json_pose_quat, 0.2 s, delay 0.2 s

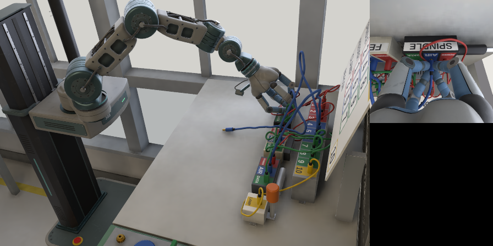R 788 119 933, 71 1 -71, 50 70 51, 8, tips 0 -17 155, 17 0 157, 0 10 154, -10 0 153. Base. Camera 938 -900 1634, -37 72 -59, 92 38 -12
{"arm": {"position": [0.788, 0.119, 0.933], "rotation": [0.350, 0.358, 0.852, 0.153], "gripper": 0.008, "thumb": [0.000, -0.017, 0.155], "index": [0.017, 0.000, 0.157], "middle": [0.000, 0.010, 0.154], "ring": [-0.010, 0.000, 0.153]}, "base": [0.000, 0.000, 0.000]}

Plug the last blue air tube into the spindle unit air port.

{"arm": {"position": [0.788, 0.119, 0.927], "rotation": [0.362, 0.355, 0.848, 0.155], "gripper": 0.000, "thumb": [0.000, 0.007, 0.140], "index": [-0.021, 0.000, 0.128], "middle": [0.000, -0.022, 0.128], "ring": [0.021, 0.000, 0.130]}}
